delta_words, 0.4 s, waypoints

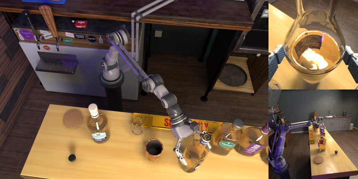R 246 798 266, 46 50 -73, -85 0 -53, 106. Camera 928, 0 81 59, 100 -1 0

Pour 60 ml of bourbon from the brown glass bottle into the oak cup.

R right 0 close 39
